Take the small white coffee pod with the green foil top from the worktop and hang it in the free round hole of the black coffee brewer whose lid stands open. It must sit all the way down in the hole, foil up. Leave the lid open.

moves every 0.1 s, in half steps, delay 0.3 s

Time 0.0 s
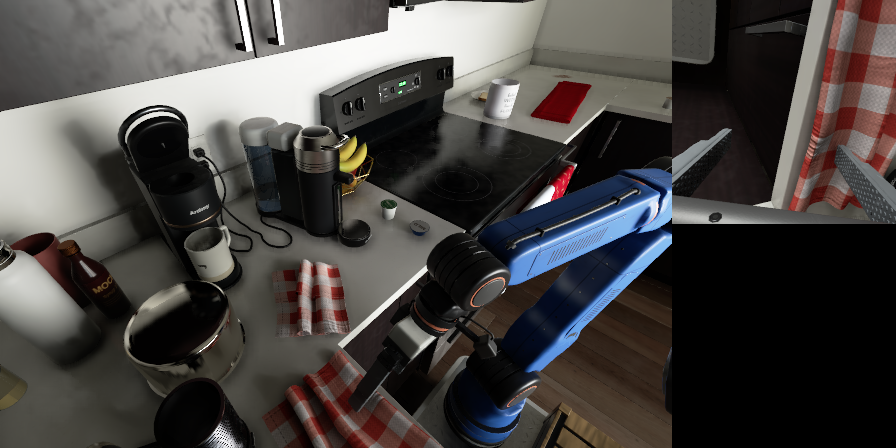C540 R513651310456588482437455437128

R503496499
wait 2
R510480512
R524460528502500501496
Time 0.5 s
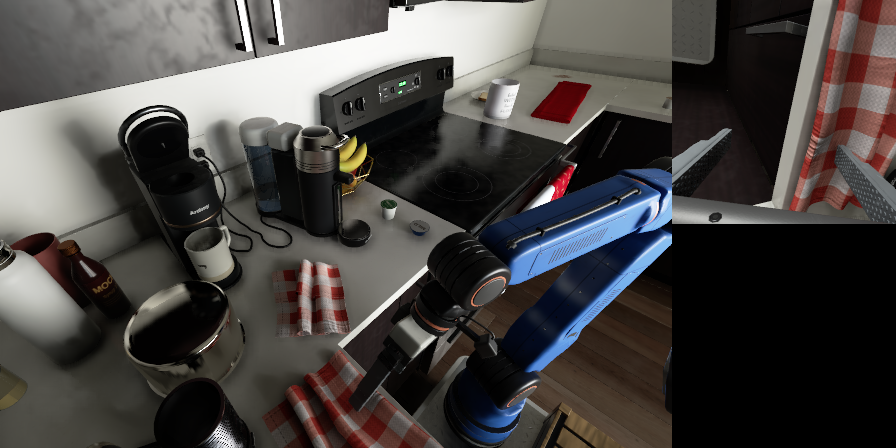C540 R513651310456588482437455437128

R539442551506500502500
R544436565512502502489
R546434579516502502500
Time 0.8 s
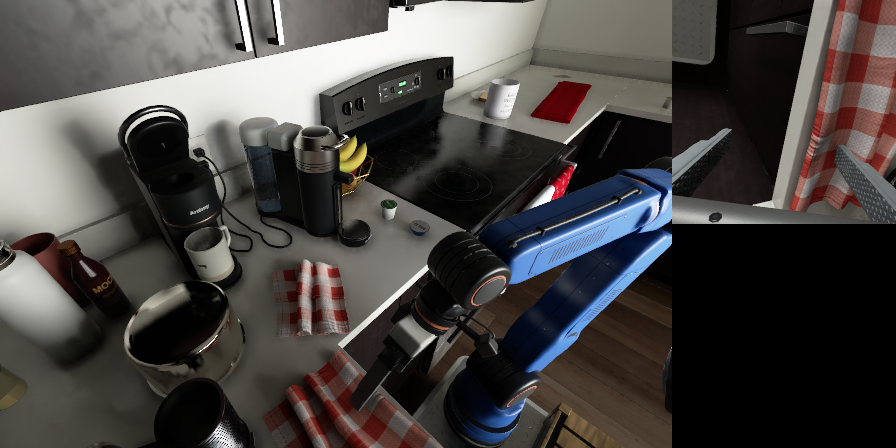C540 R515648312456588482437455437128

R545438587521502501492
R542442594523502502500
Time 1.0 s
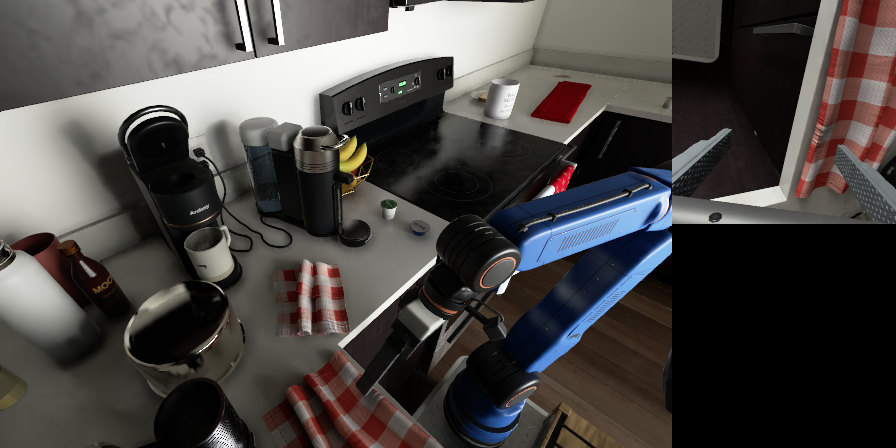C540 R519642318455588484437456436117

R538448599525502503492
R536454605526504505500
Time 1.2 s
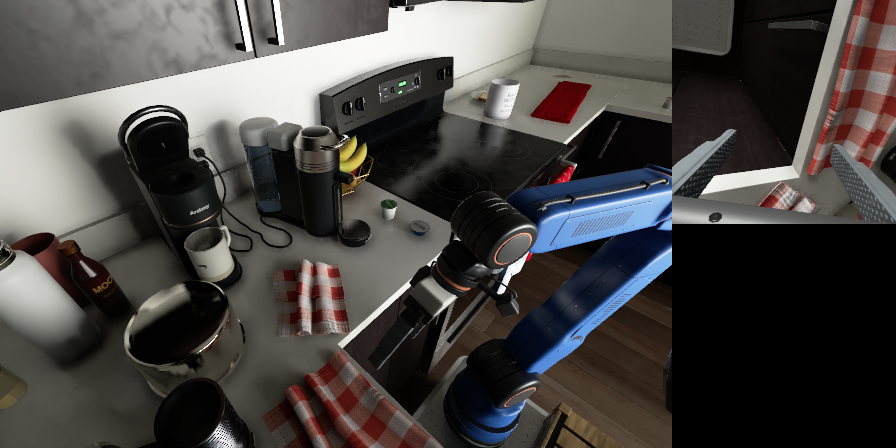C540 R524636326454588489438459433109

R533460608528504504492
R529466611530504505500
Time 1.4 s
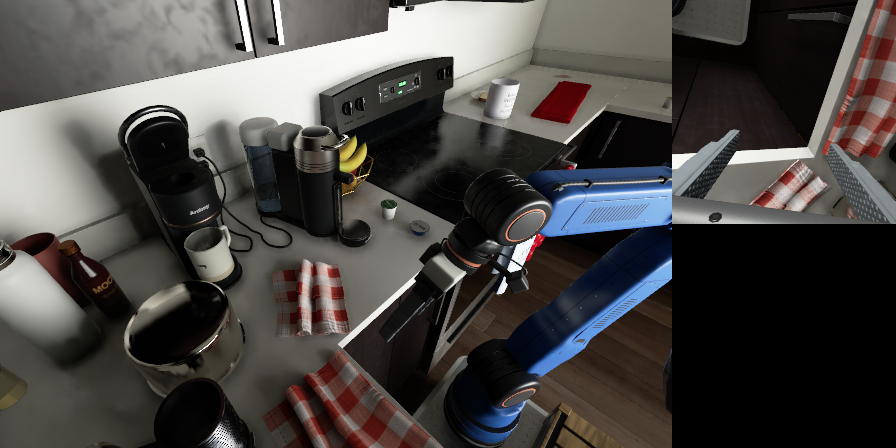C540 R528630336453588496438464431101

R524472613530504505492
R521478610528504504500
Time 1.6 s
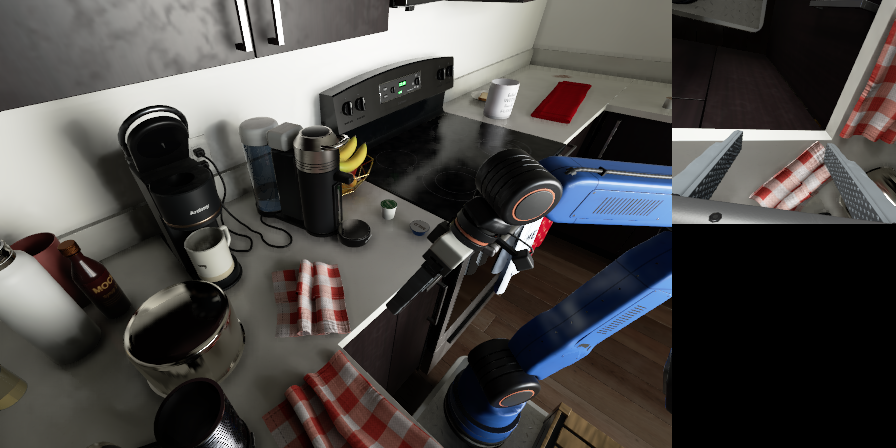C540 R531626347451587504438468429093

R518482602526504503500
R513488598525502503500
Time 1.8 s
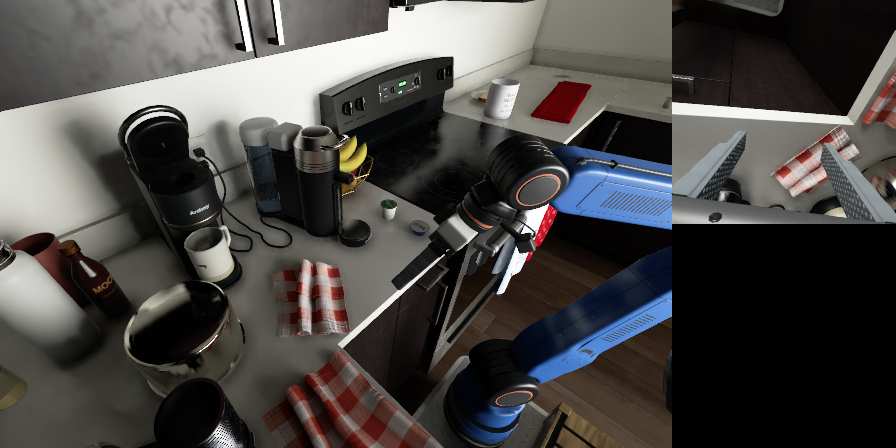C540 R534623359450586513438475426085

R510490595523502502500
R506494594522504504500
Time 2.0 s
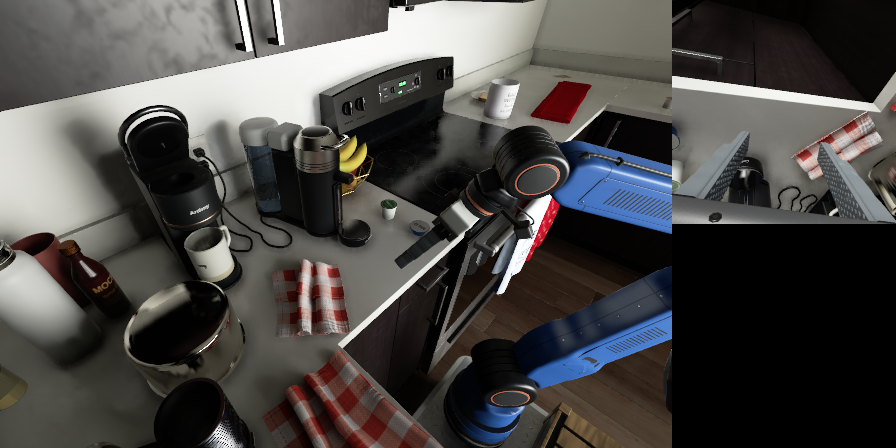C540 R536621370449583521437480425085

R504498593520504503500
R503500595520504503500
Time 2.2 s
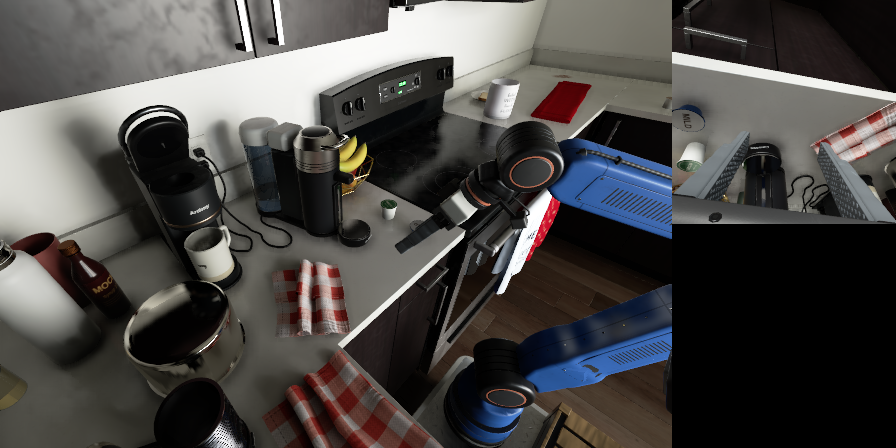C540 R537620380448581527437485423085

R497506599518502502500
R495510605518502502500
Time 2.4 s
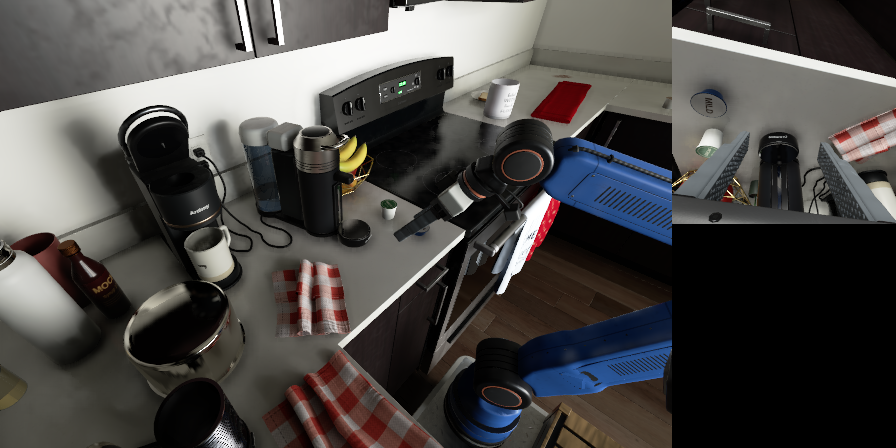C540 R538619390447578533437489423085

R490516607516502502500
R485520603
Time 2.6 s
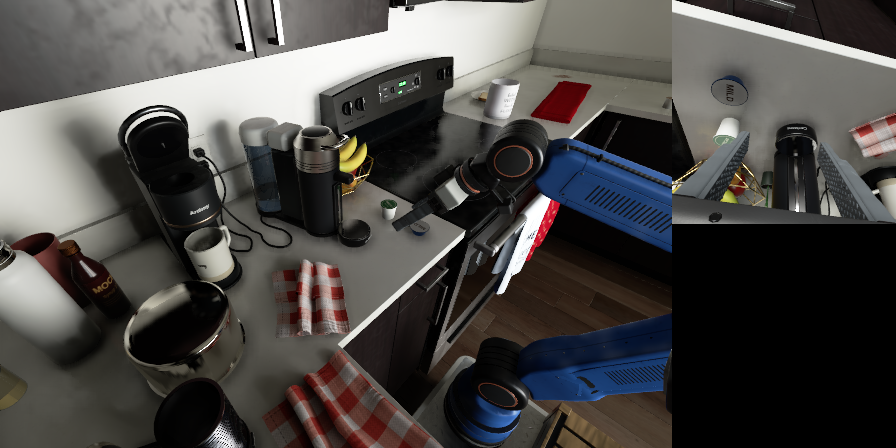C540 R538620400446575538436494423085

R483524592506502500500
R484520571
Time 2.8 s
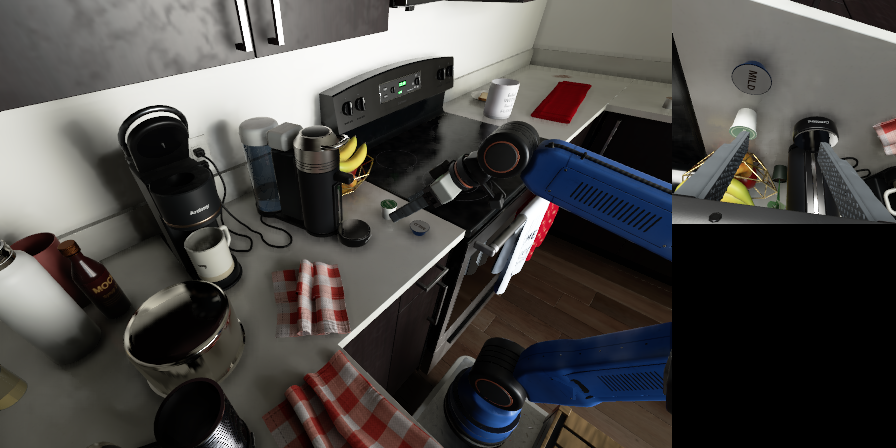C540 R538621411446573542436497423085

R489512543
R495504519
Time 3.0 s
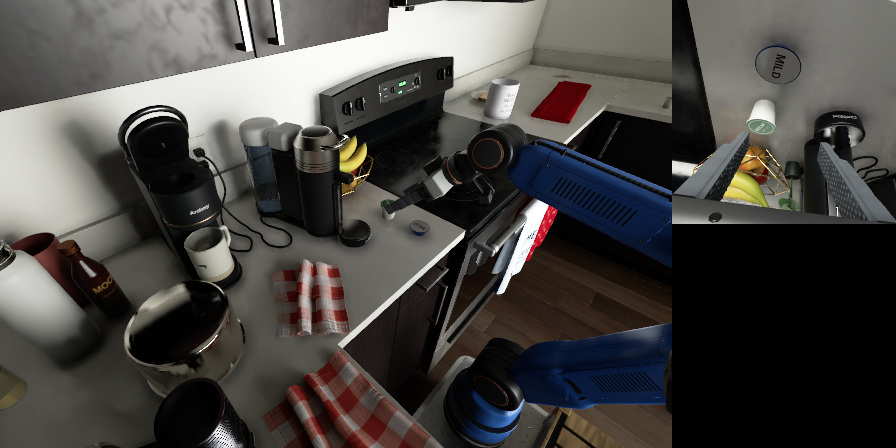C540 R536624421446571544436499423085

hold
R501498498
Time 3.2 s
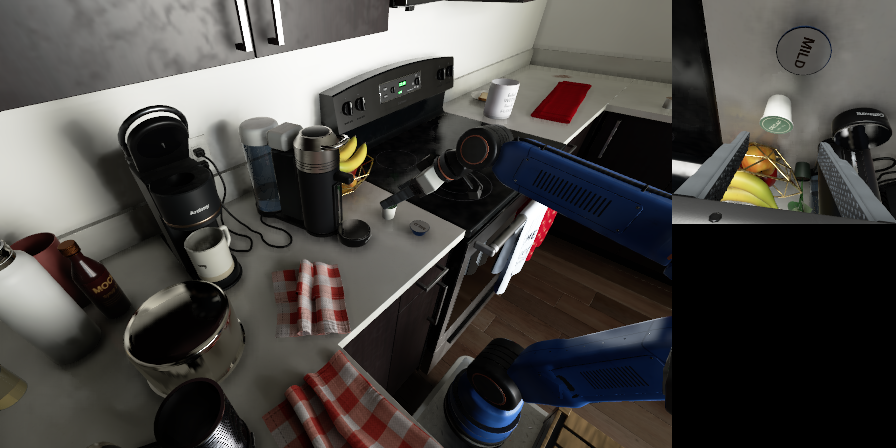C540 R534626428446571545436500423085

hold
hold
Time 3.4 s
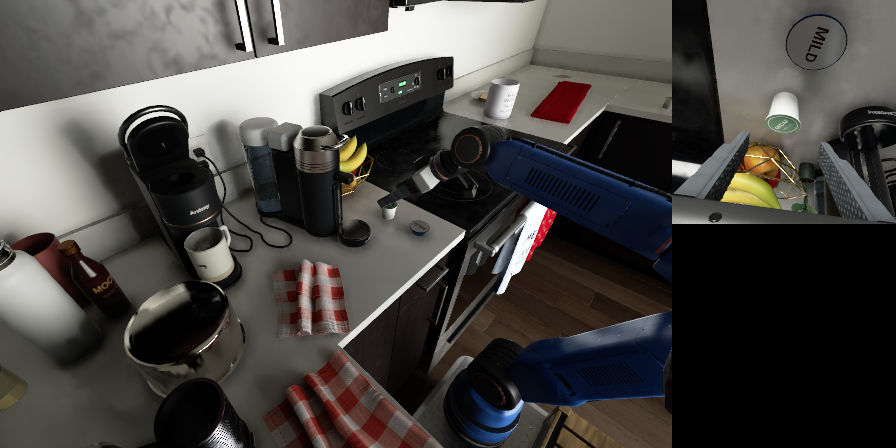C540 R534626430446571545436500424085

hold
R500494496
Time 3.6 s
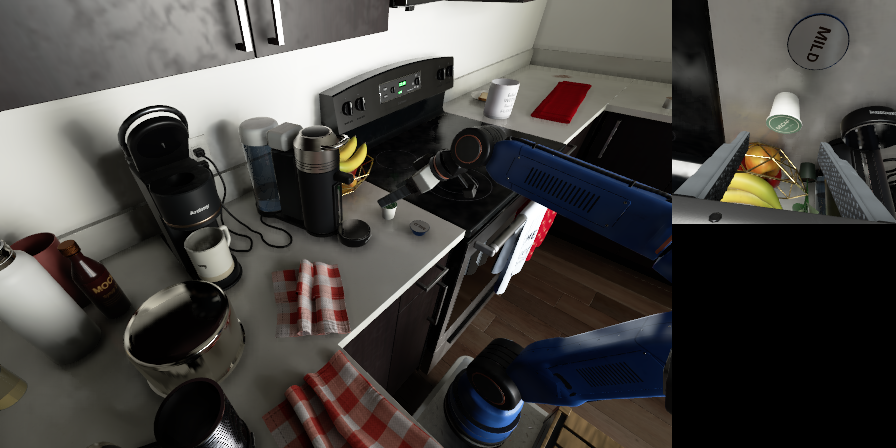C540 R534626429446571546435500424085

R500492496
hold
hold
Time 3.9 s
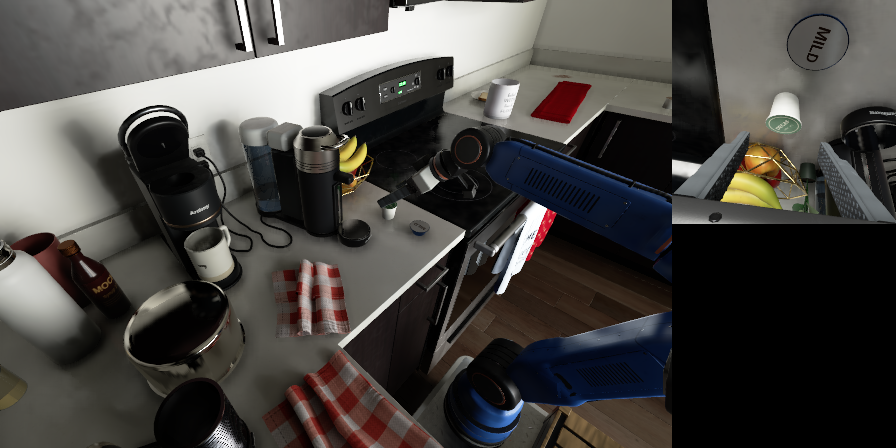C540 R534626429446571546435500424085

hold
R499508504500500500495
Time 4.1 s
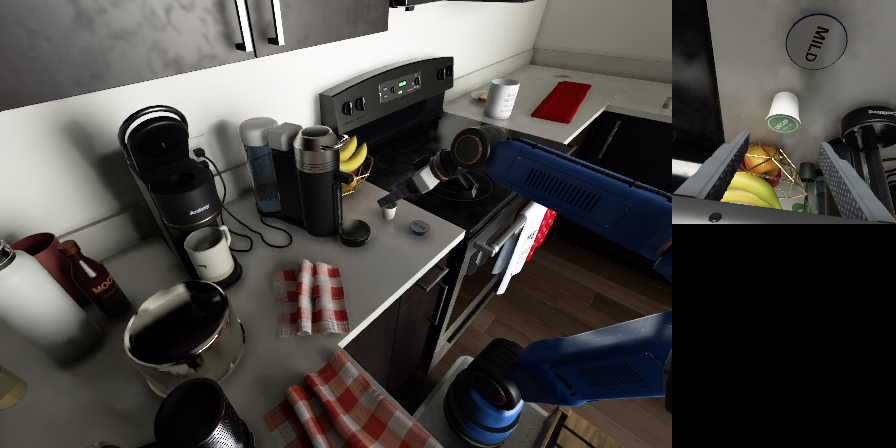C540 R534626429446571546435500424085

R494520511500500500486
R494528511
R495526507500500500481
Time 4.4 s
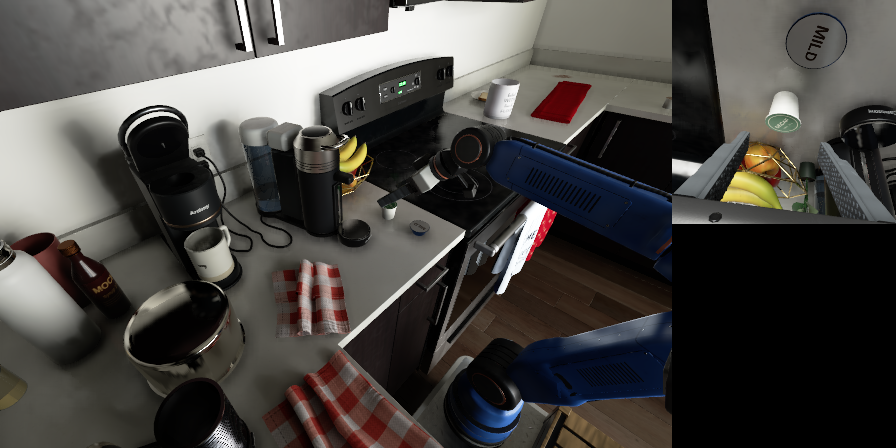C540 R534626429446571546435500424085

R497522503
R497516501
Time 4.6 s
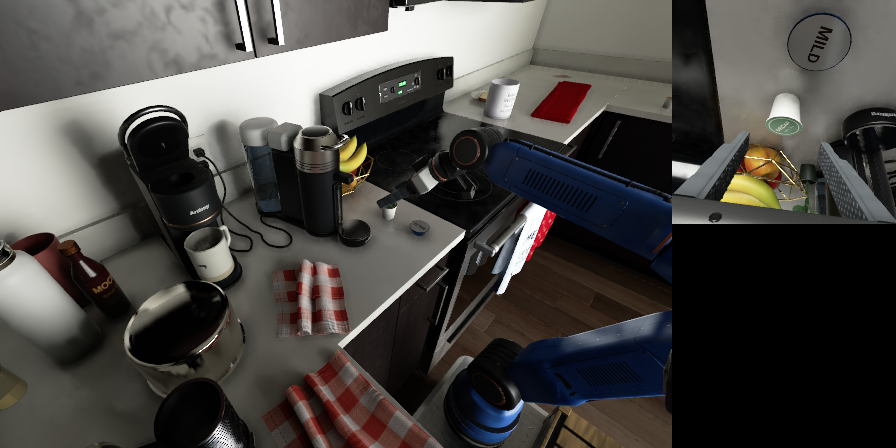C540 R533629431446571546435500424084

R500508500
hold
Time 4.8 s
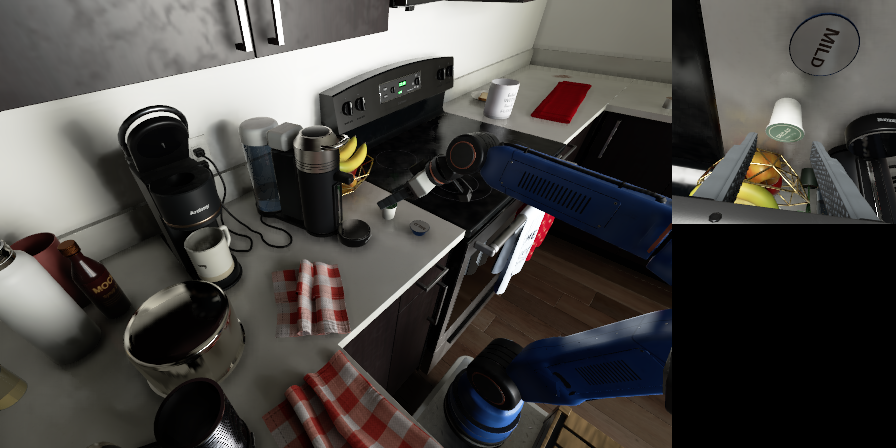C540 R533632432446571545435500424066

hold
hold
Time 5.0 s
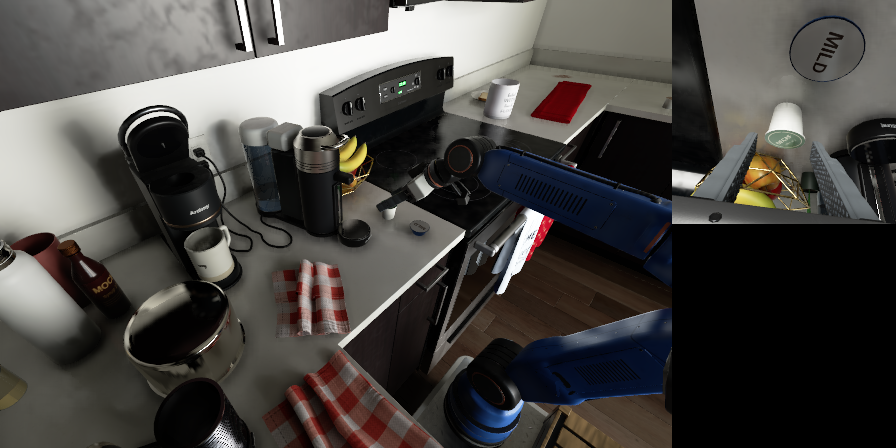C540 R533634432446571546435500424066

R500496496500500500497
R500496496500500500496
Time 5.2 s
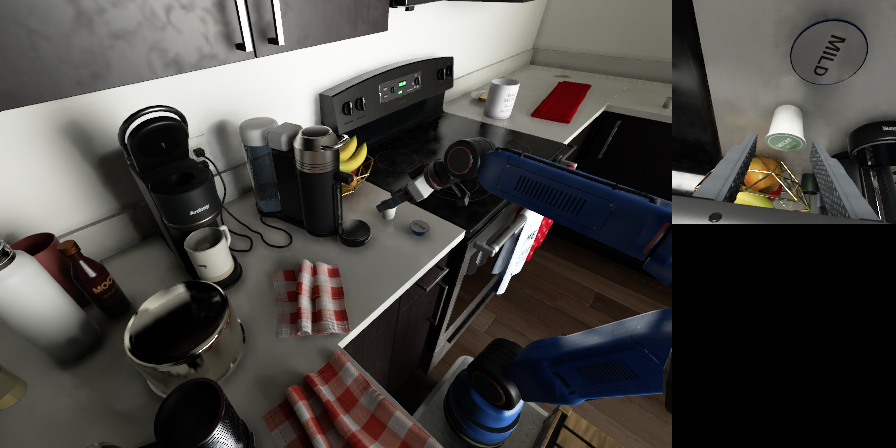C540 R533634432446571546435500424066

hold
R501496498
hold
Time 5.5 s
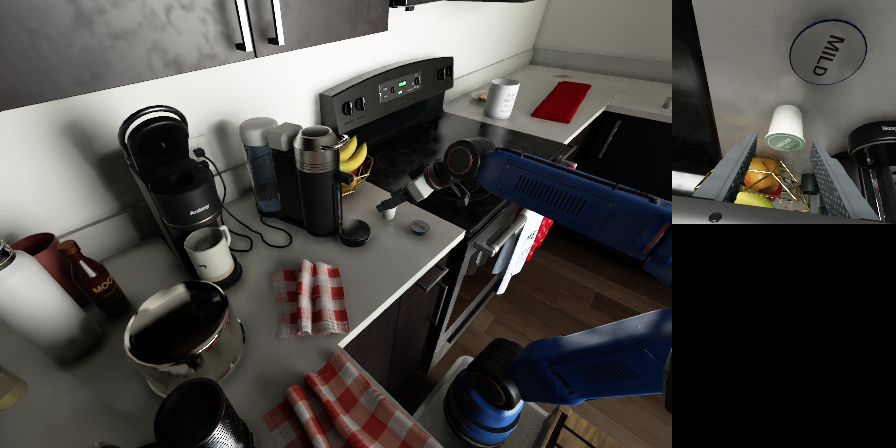C540 R533634432446571545435500424066

R501496498500500500497
hold
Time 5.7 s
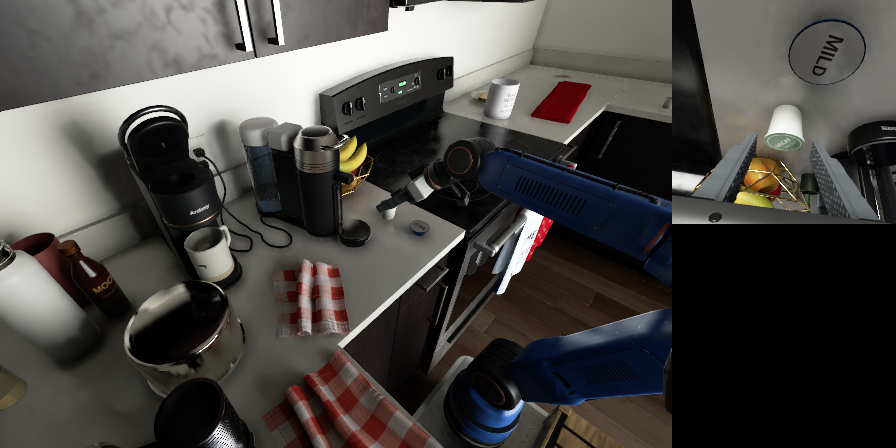C540 R533634432446571545435500424062

R501496498502500501497
hold
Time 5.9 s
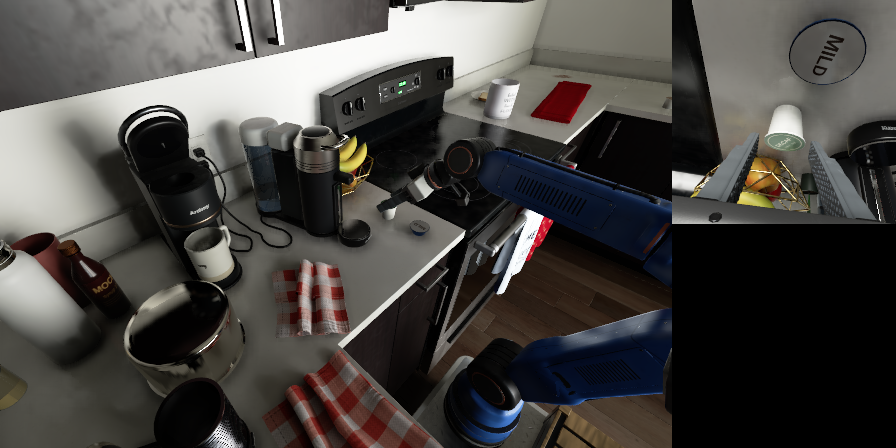C540 R533634432446571545435500424059

R501498498500500500497
hold
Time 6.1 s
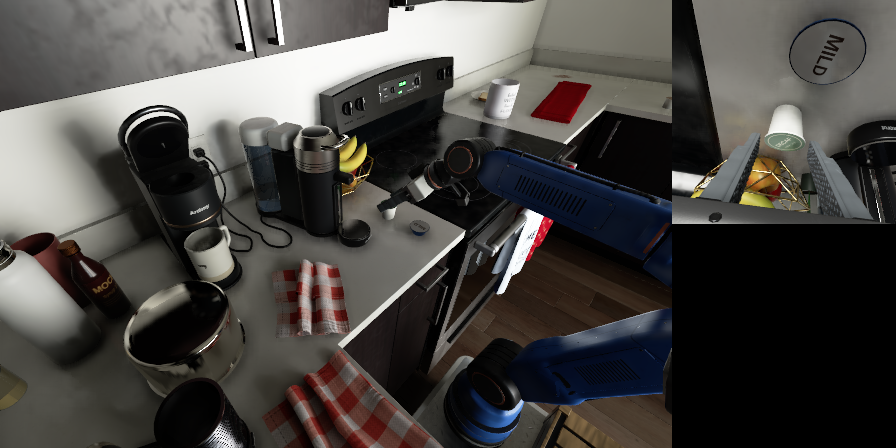C540 R533634432446571546435500424056

R499496497500500500497
hold
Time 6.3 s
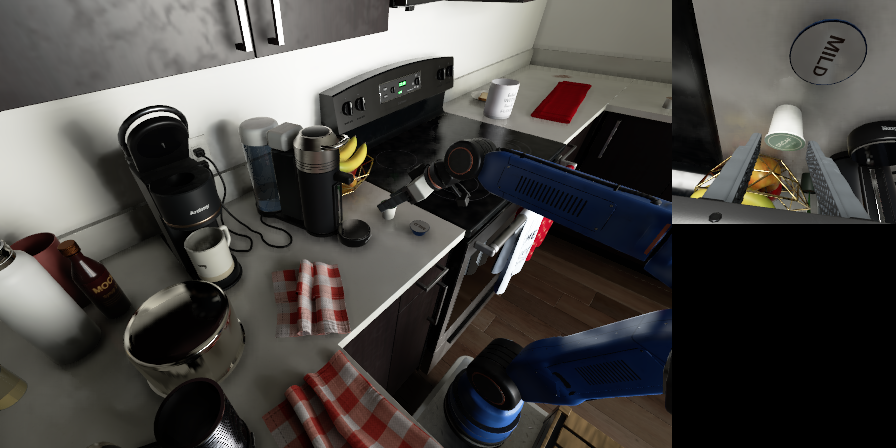C540 R533634432446571546435500424053

R501496498500500500497
hold
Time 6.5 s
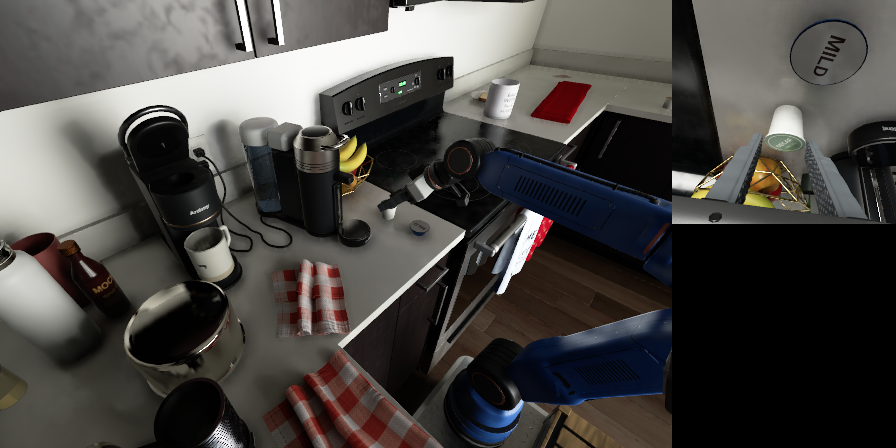C540 R533634432446571546435500424050

R501498498500500500497
hold
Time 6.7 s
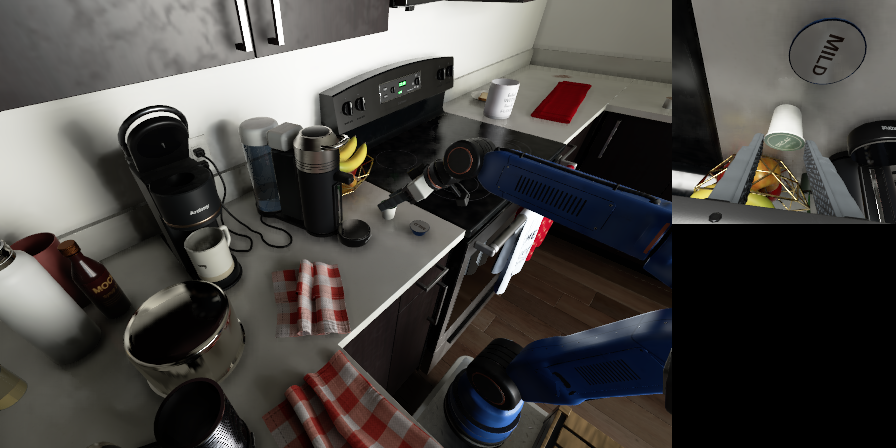C540 R533634432446571546435500424048

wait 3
R507476488
R516452474
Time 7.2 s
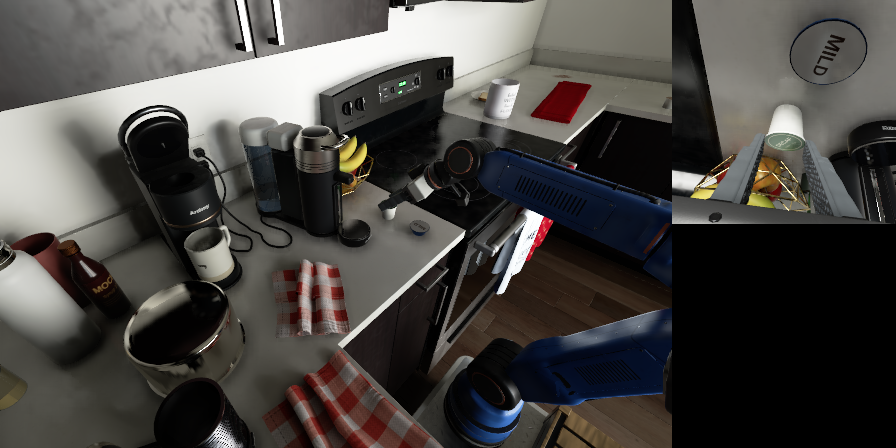C540 R533634432446571546435500424048

R518428456
R514416444
R505412434
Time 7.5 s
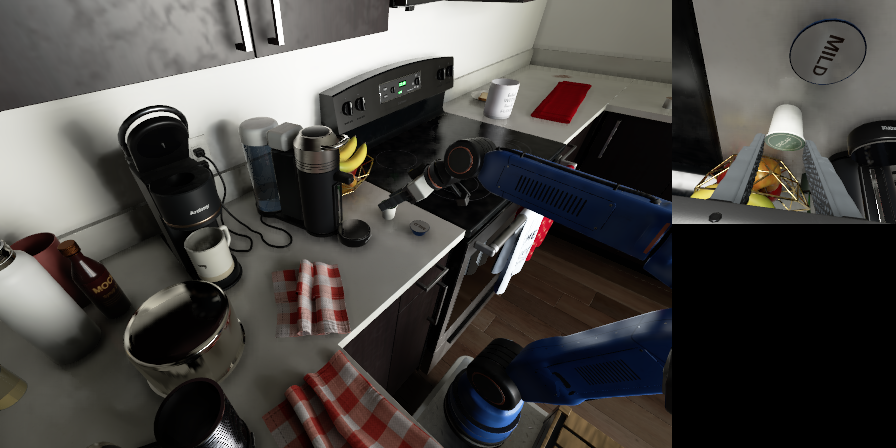C540 R533632431446571546435500424048

R497414428500498500500
R485418426
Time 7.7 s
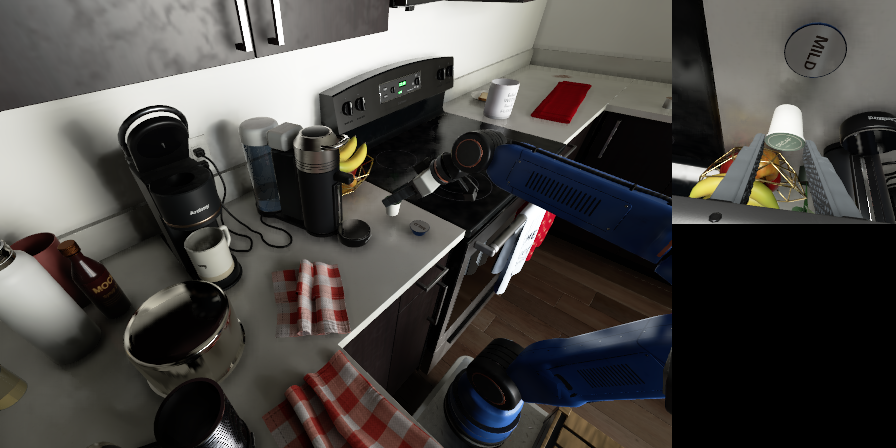C540 R535624426446571546435500424048

R476420425
R468428431500496500500
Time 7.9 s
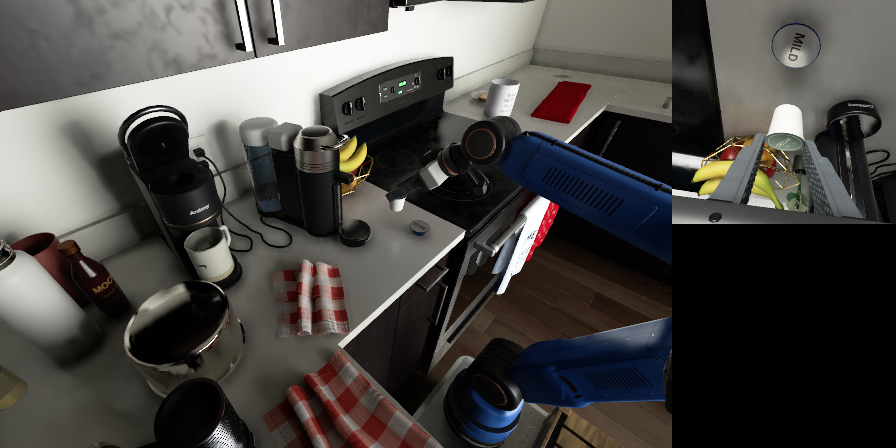C540 R536615419446571546435500424048

R462434437
R454438438499496502500
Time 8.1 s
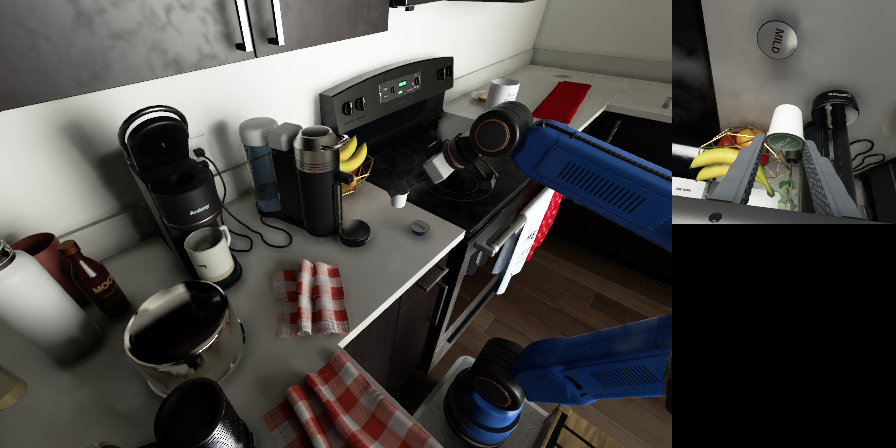C540 R534607411446571545436500423048

R449438441499496502500
R442438442
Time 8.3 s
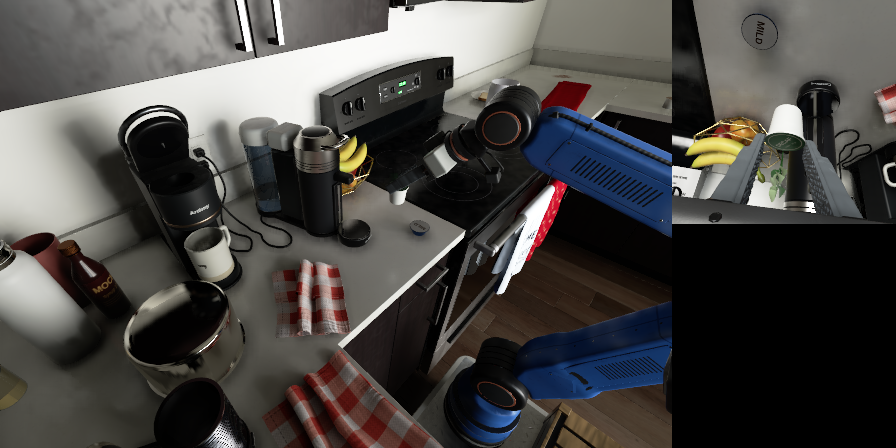C540 R531600404446571545437501423048

R434436442500496500500
R423438442500494500500
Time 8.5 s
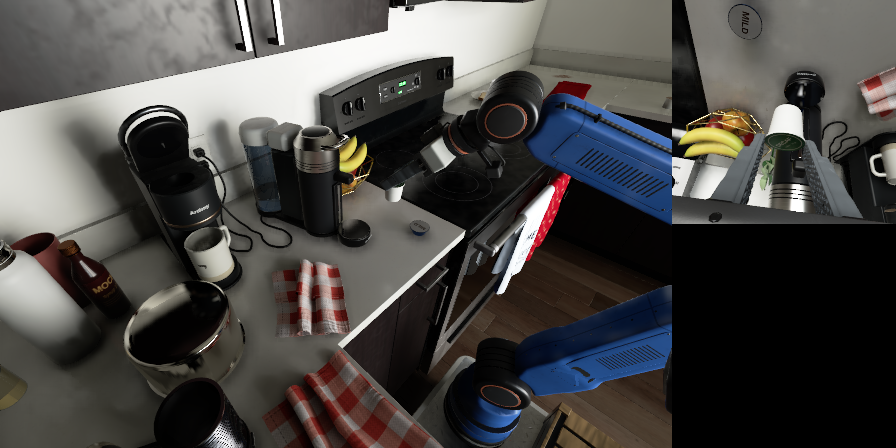C540 R526594398445571544437500422048

R418438444
R414440449500496500500
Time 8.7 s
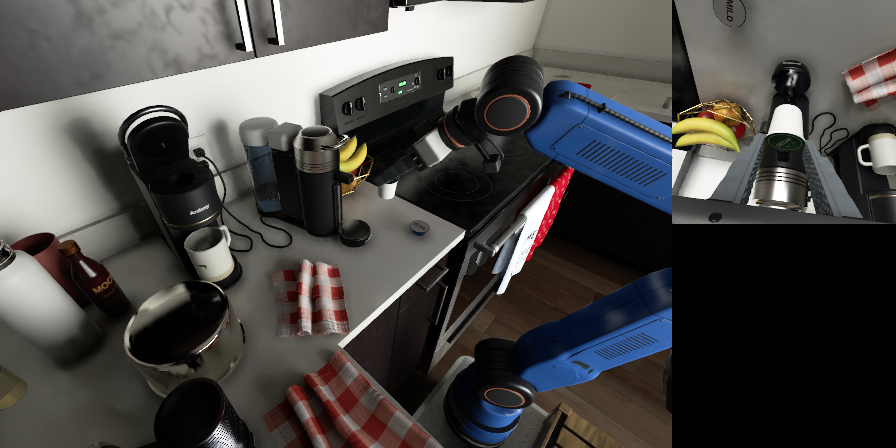C540 R520587393445571544438500422048

R410442454499496502500
R407446457499494502500
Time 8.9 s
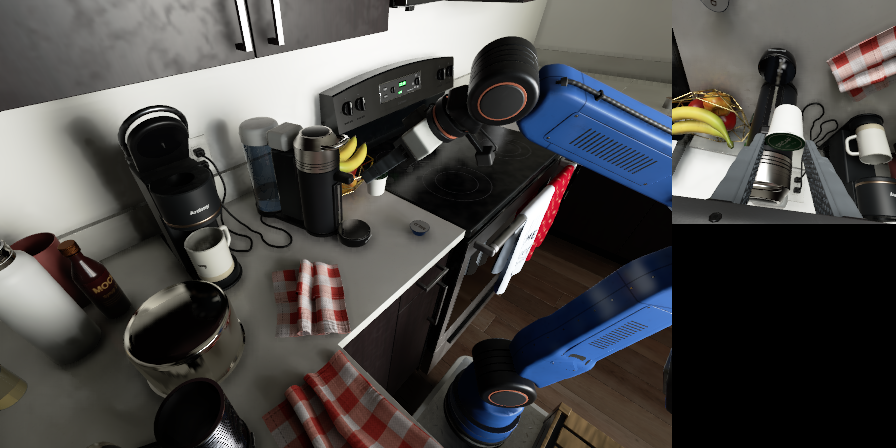C540 R512581387444571543439500420048

R406448461
R402450464502496501500
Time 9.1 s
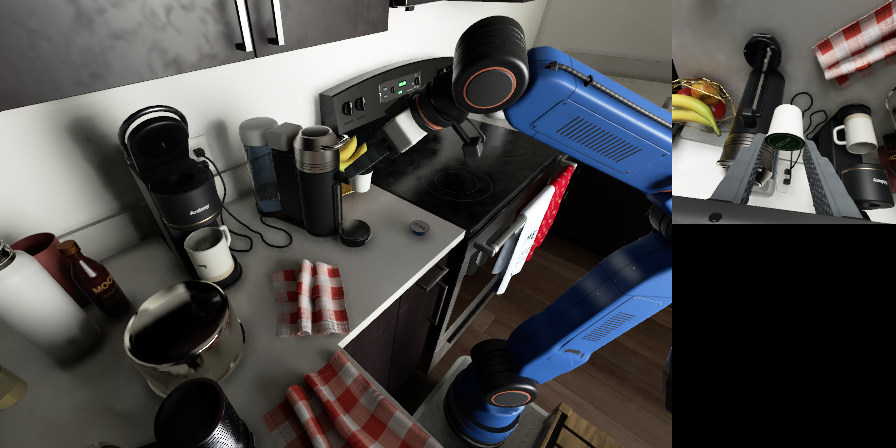C540 R503575382444571542440500420048

R398452469502496501500
R397456473
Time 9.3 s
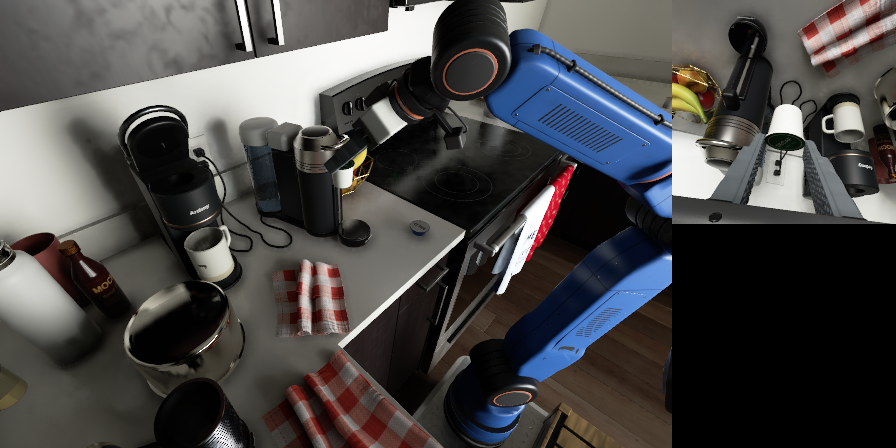C540 R494570377443571541442500419048

R396458476499496502500
R395460478501496503500
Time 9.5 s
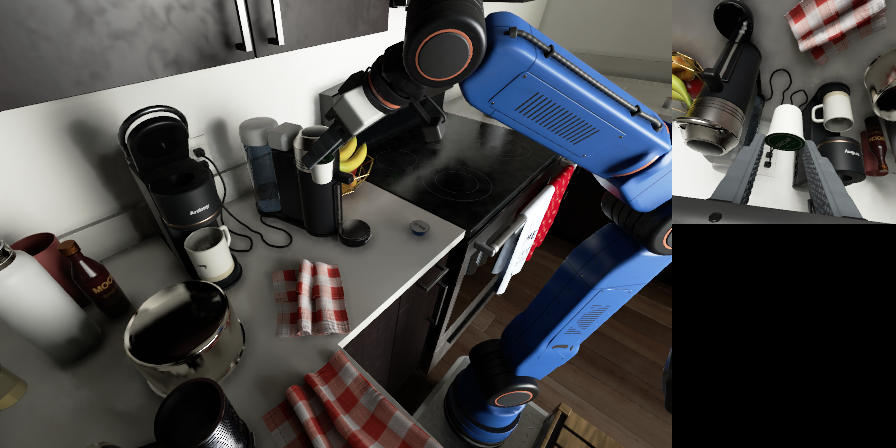C540 R484565374443571541442500418048

R395464485
R394468487502498501500
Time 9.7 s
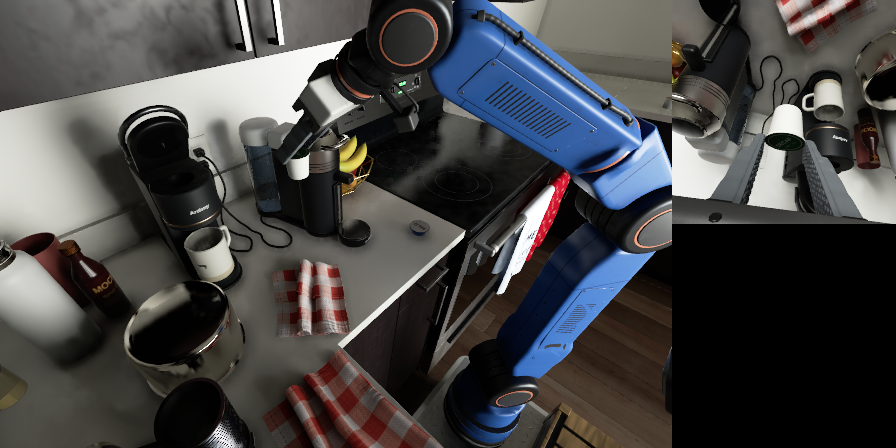C540 R473561371442571540443500418048

R395474491
R405480493
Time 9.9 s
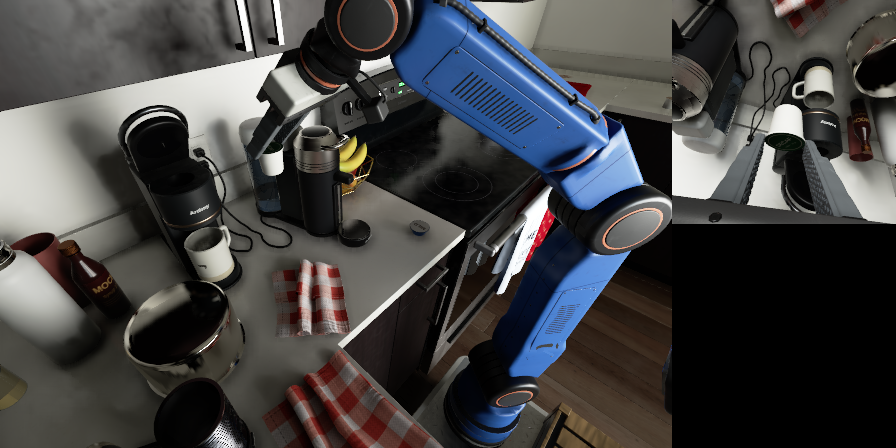C540 R462557369442571539444500417048

R424490498
R449494500
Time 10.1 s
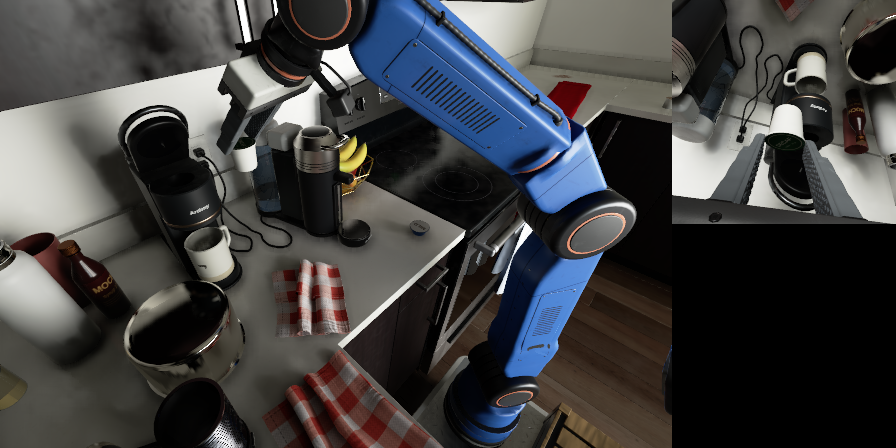C540 R451554367442571539445500417048

R476496502
hold
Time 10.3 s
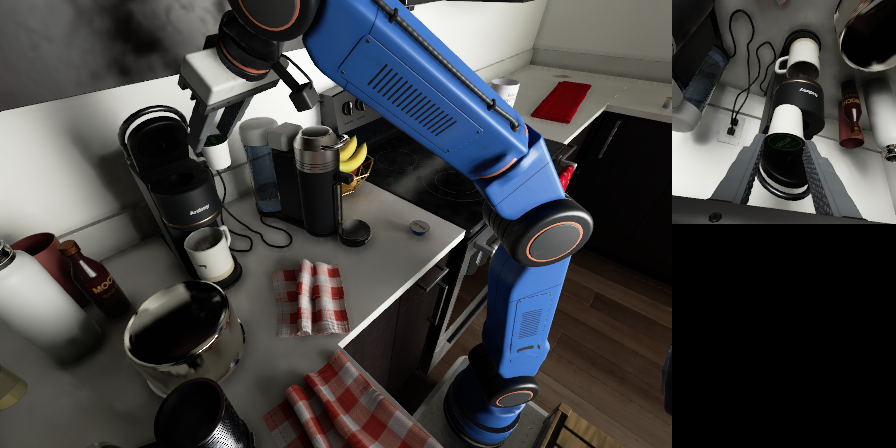C540 R442553367442571539445500417048

R504494500
R503496499499500502500
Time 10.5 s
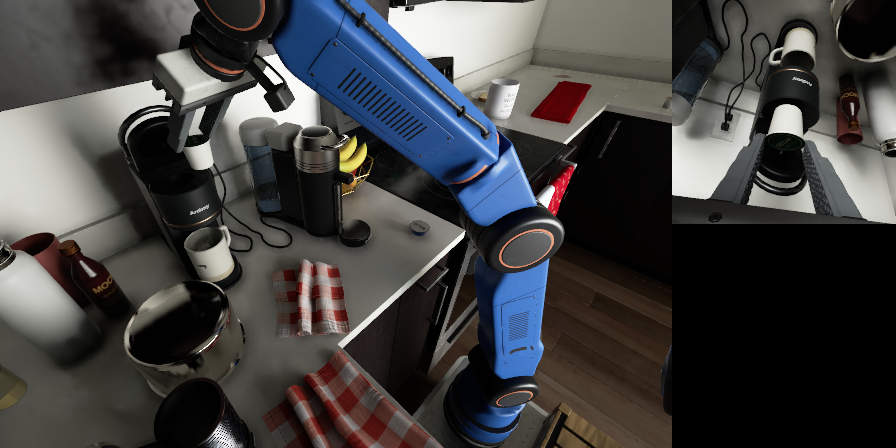C540 R437553367442571539445500417048

R503496499
hold
